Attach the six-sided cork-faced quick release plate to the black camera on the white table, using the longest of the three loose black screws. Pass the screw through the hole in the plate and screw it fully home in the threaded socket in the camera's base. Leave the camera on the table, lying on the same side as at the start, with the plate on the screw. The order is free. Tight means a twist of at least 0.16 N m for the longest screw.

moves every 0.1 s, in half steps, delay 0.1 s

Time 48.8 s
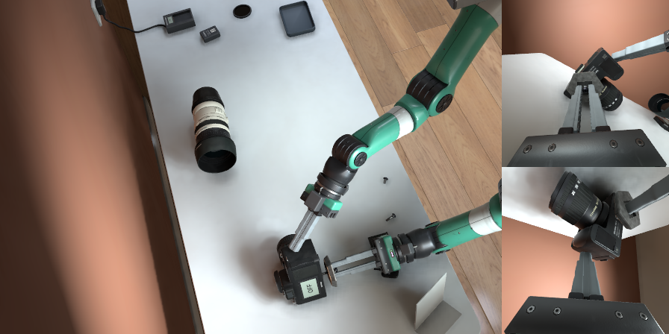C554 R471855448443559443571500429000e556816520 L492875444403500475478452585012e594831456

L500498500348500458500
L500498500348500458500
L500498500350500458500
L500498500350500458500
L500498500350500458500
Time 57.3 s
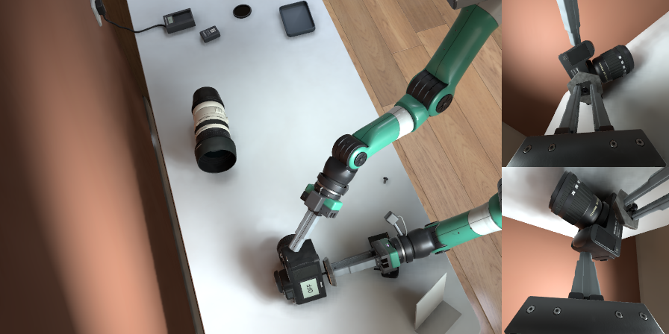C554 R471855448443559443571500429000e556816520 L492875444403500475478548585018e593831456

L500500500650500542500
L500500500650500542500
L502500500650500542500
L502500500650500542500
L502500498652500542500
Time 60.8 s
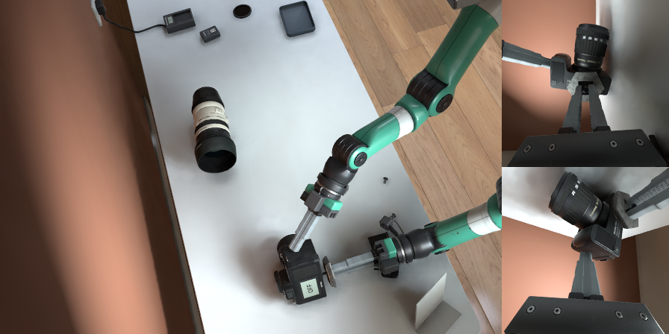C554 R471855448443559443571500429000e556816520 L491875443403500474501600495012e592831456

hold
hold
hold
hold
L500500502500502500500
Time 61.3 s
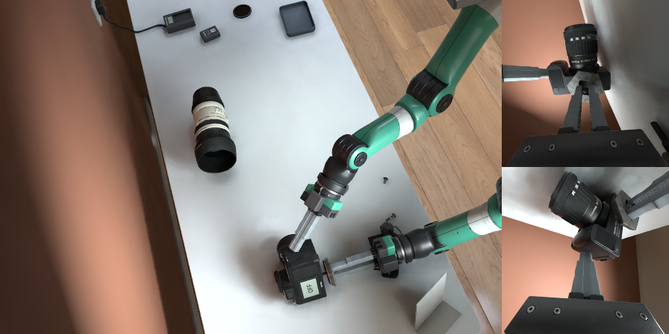C554 R471855448443559443571500429000e556816520 L491875443403500474506597478012e593831456

L500500502500502500510
L500500502500502500506
hold
hold
L502502500521500505500
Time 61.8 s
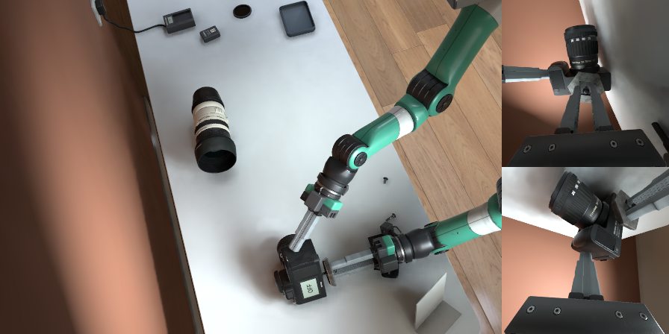C554 R471855448443559443571500429000e556816520 L491875443403500475505597477018e593831456

L502502500563500517500
L502502500603500529500
L502500500631500537500
L500500500644500541500
L500500500648500542500
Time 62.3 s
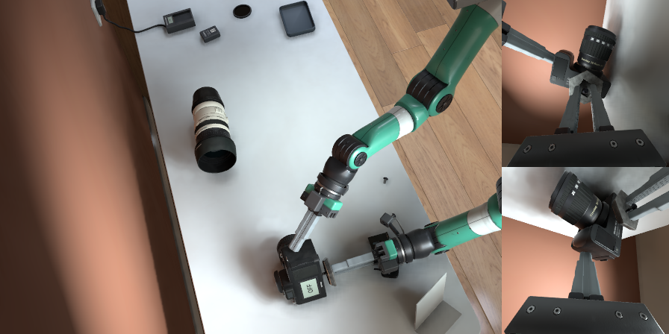C554 R471855448443559443571500429000e556816520 L491875443403500475492595529018e593831456

L500500500650500542500
L502500500650500542500
L502500500650500542500
L502500500650502542500
L502500498650502542500
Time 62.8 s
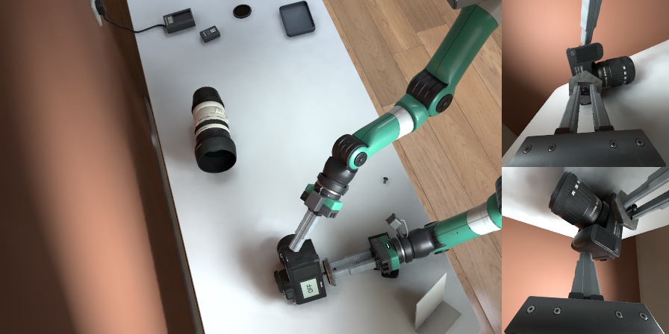C554 R471855448443559443571500429000e556816520 L491875444403500474475523594018e592830456

L502500498652502542500
L502500498652500542500
L500500500652500542500
L500500500650500542500
L500500500650500542500
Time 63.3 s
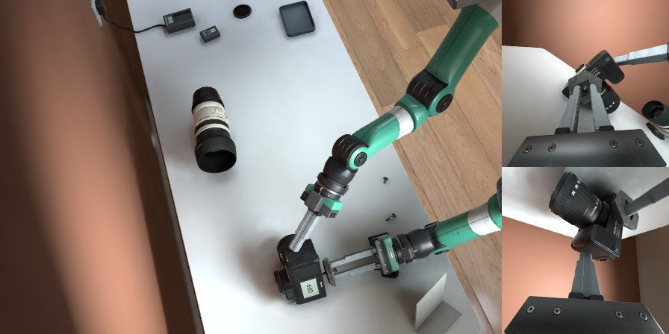C554 R471855448443559443571500429000e556816520 L491875443403500475483427566018e593831456

L502500500650500542500
L502500500650500542500
L502502500631500537500
L500502500589500525500
L500500500548500513482
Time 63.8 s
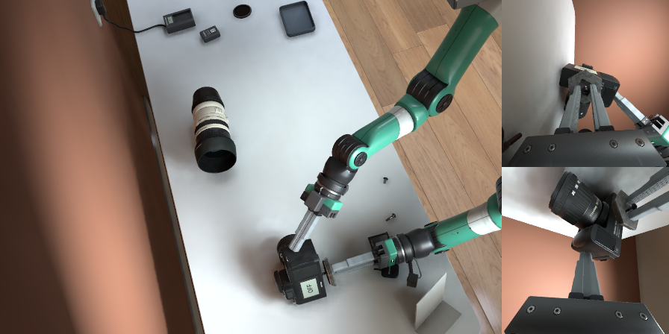C554 R471855448443559443571500429000e556816520 L492875443403499474507403477018e592831456

hold
hold
hold
hold
hold
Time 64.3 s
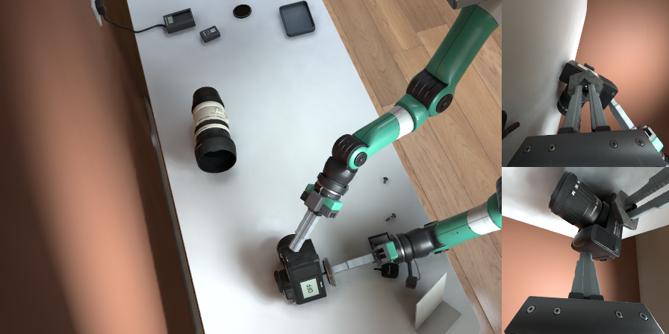C554 R471855448443559443571500429000e556816520 L491875444403500474510407464012e593831456

L502502500479500493500
L502502500437500483500
L502502498397500471500
L502500498369500463500
L502500498356500459500
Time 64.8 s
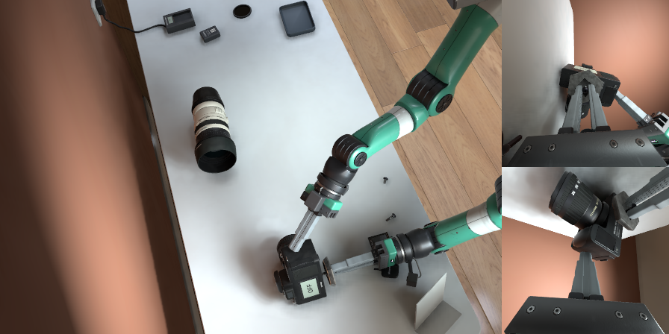C554 R471855448443559443571500429000e556816520 L491875444403499475502400497012e592830456

L502500498352500458500
L502500498350500458500
L502500498350498458500
L502498500348498458500
L500498500348498458500
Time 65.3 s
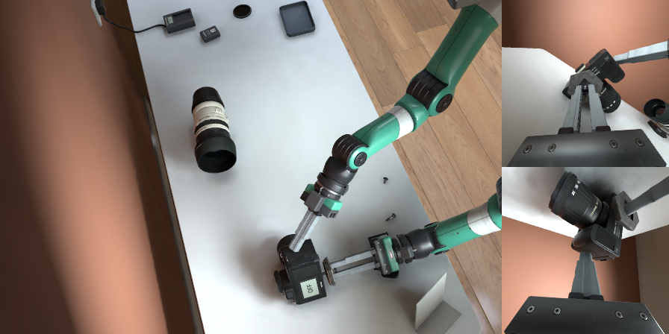C554 R471855448443559443571500429000e556816520 L491875443403500475479445581012e593831456

L500498500348500458500
L500498500350500458500
L500498500350500458500
L500498500350500458500
L500498502348500458500
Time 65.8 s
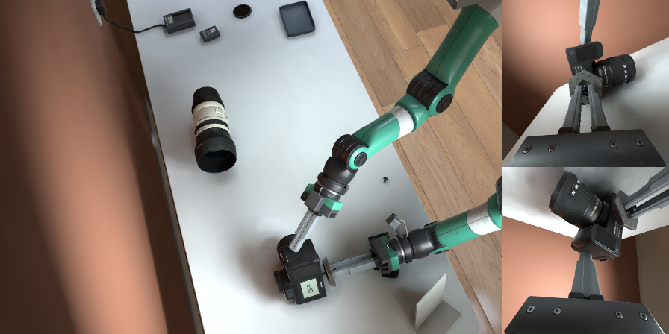C554 R471855448443559443571500429000e556816520 L491875443403500474477544587012e592830456

L500500502348502458500
L500502500348500458500
L500502500348500456500
L500500498369500463500
L500500500411500475500
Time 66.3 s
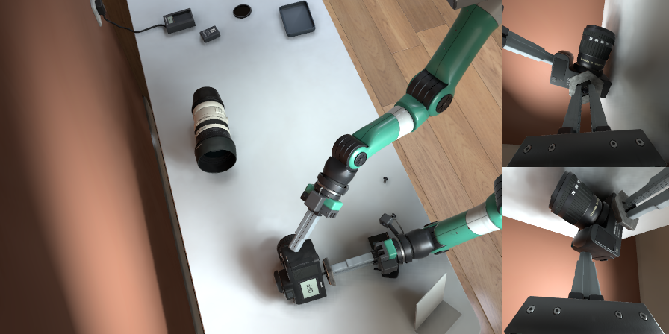C554 R471855448443559443571500429000e556816520 L491875443403499475497600507013e591830456

hold
hold
hold
L502500498498500498500
hold
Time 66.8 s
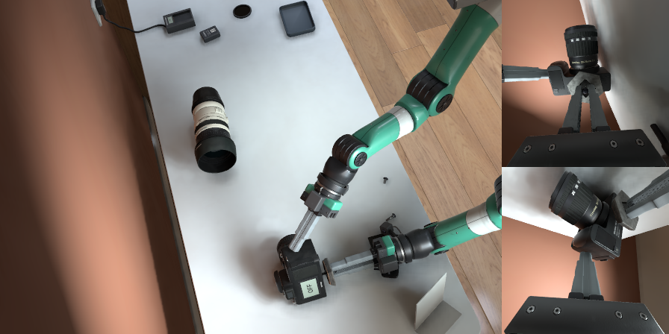C554 R471855448443559443571500429000e556816520 L491875443403499475505597478012e592830456

hold
hold
hold
hold
hold
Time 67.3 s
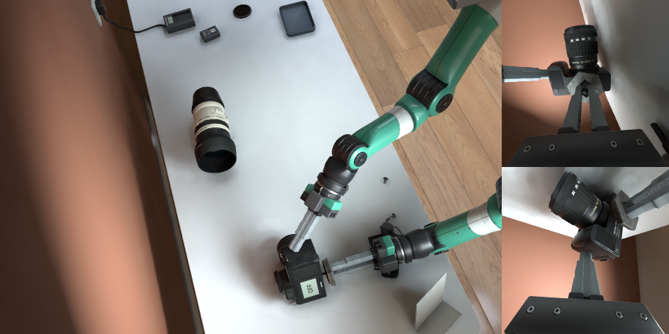C554 R471855448443559443571500429000e556816520 L491875443403500475505597478012e592831456

hold
hold
hold
hold
hold
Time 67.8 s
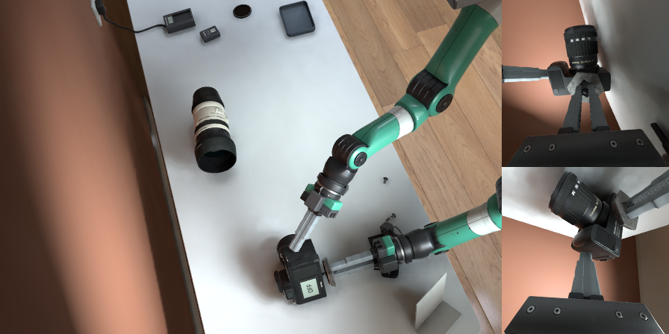C554 R471855448443559443571500429000e556816520 L491875443403500475505597478012e592831456

hold
L502500500500500500514
hold
hold
hold
R504498501500500500500 L512498502
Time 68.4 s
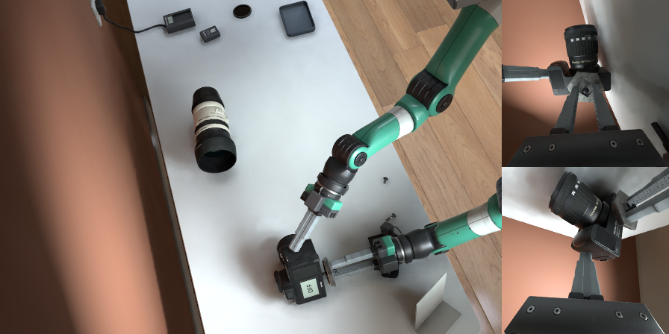C554 R471855448443559443571500429000e556816520 L491875443403500475505597478026e593831456

R507478505495502507500 L534492509
R512456510492502511540 L553480514
R514438514488502516540 L565466518
R517432518486502516540 L565446518
R519432521486502514540 L564432519
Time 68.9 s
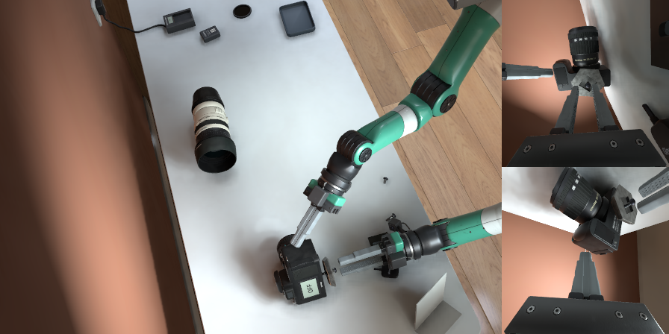C554 R473850449440555442570501429003e559820522 L498873445403500475506597478026e605834456

R519438521488502512540 L553426518500500502540
R517450520491502509540 L541432514500500502540
R512466514495502507534 L526448510498500502540
R507480509 L515468506498500502537
hold
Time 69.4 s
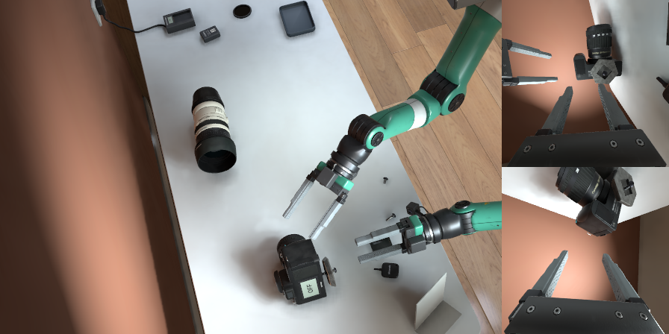C554 R476839453435546439569502428075e564824526 L507861448403500475506597478057e622836454

hold
L500496500500500500500
hold
hold
hold
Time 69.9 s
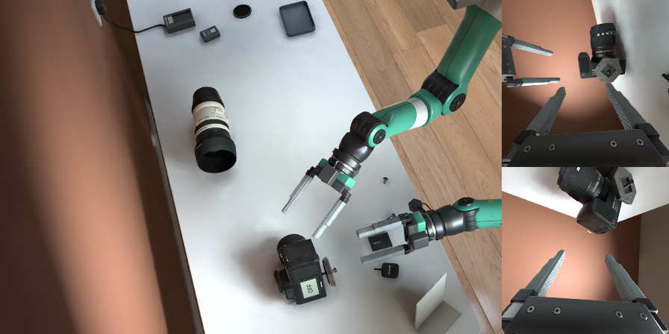C554 R477837454435545439569502427080e564825526 L508859448403500475505597478080e624836453

hold
hold
hold
hold
hold
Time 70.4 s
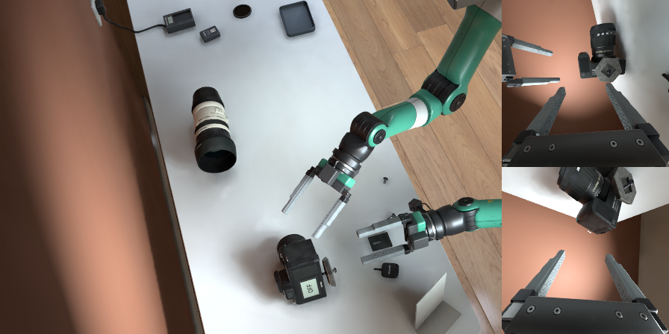C554 R477837454435545439569502427080e564825526 L508859448403500475506597478080e624836453

hold
hold
hold
hold
hold
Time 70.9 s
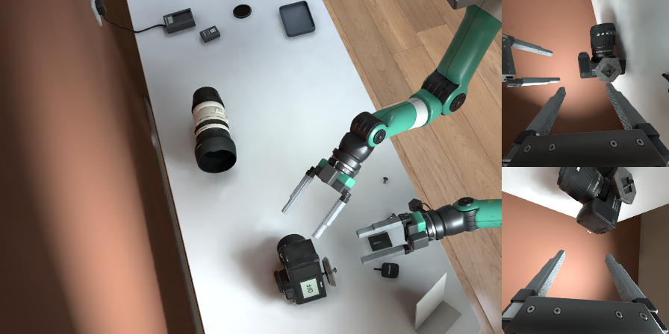C554 R477837454435545439569502427080e564825526 L508859448403500475506597478080e624836453

done
